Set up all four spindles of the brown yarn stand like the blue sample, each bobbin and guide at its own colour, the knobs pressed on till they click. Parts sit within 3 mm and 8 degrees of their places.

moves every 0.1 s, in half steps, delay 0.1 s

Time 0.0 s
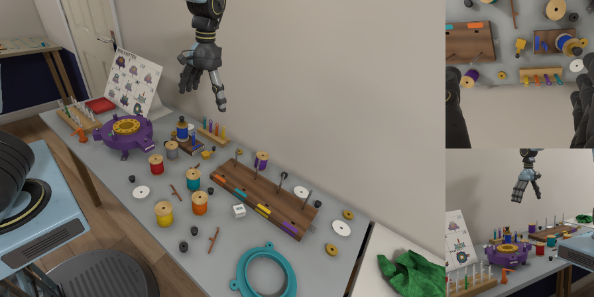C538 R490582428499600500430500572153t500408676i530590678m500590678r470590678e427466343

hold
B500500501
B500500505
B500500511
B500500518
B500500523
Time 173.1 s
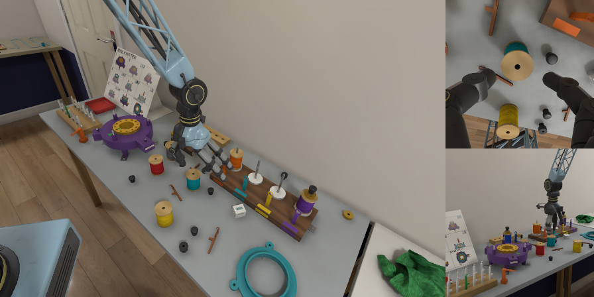C538 R484630389505600498594495465063t500456676i530625657m500542678r470625657e427466350

R499532503
R499540503
R500542500
R500536500
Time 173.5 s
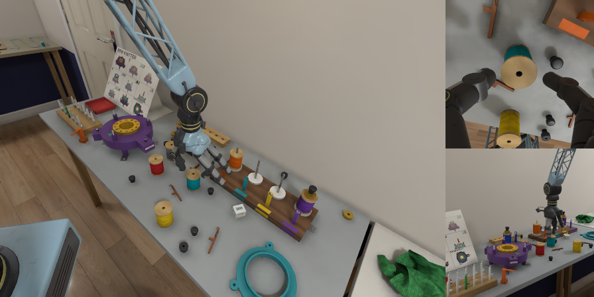C538 R484637389503600497593496465063t500456676i530625657m500542678r470625657e430469354

R500526500
R500516500
hold
hold
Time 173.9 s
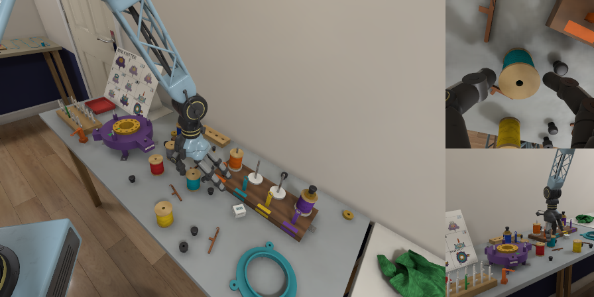C538 R484642389503600497593496465063t500456676i530625657m500542678r470625657e432473357

hold
R500502500t500503500m500497500
R499502498501500497500t500505500m500495500
hold
Rt500505500m500495500
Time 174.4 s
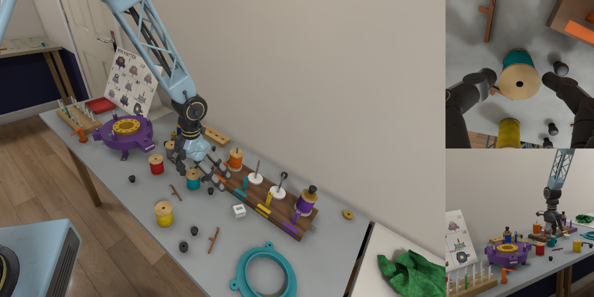C538 R484642389504600497593495465060t500457676i530625657m500540678r470625657e432473357

R502500499t500505500m500495500
Rt500505500m500495500
Rt500505500m500495500
Rt500505500m500495500
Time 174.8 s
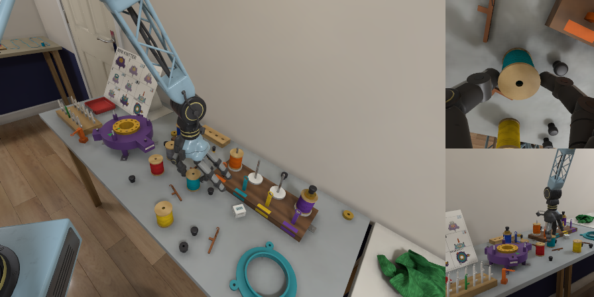C538 R484642389505600498593495465049t500462676i530625657m500534678r470625657e432473357

Rt500505500m500495500
Rt500501500i500500501m500497500
Rt500504499i500496504m500492498r500496503
Rt500508498i500493506m500486496r500493506
Rt500509498i500493506m500485496r500493506
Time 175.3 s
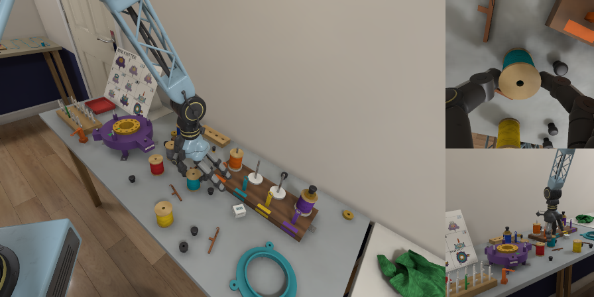C538 R484642389505600498593495465044t500465676i530624657m500532678r470624657e432473357

Rt500511497i500492506m500485496r500492506
Ri500492506r500492506
Ri500492506r500492506
Ri500492505r500492505
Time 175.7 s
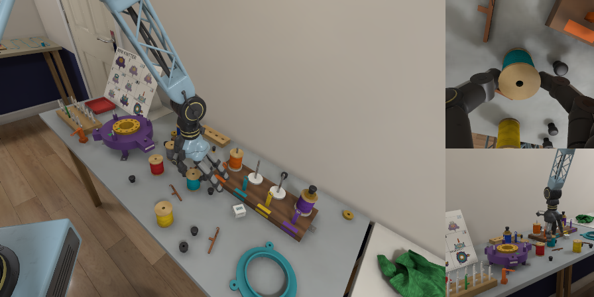C538 R484642389505600498593495465041t500466676i530614666m500530678r470614666e432473357

R500498500i500492505r500492505
R500488500i500492505r500492505
R501472502i500492505r500492505
R507446500500498500500i500493504r500493504
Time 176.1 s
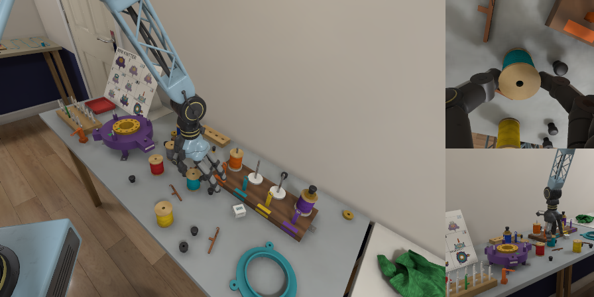C538 R484641389505600498593495465041t500466676i530604672m500530678r470604672e431471356

R515420502500496500500
R538404504500492500500
R562402508498486501500
R588414513498482501500i500498501r500498501
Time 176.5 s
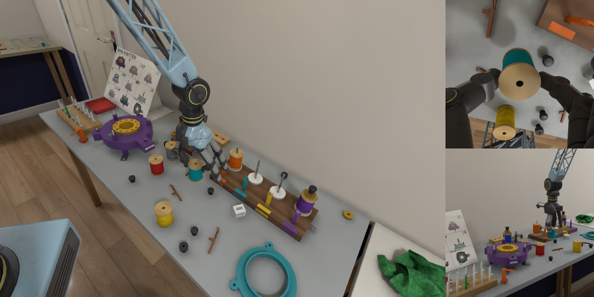C538 R488627390505600498594495467041t500466676i530599675m500530678r470599675e428465349

R604428515498478501500
R614444516500476500500
R618456515500474500500
R621464516500474500500
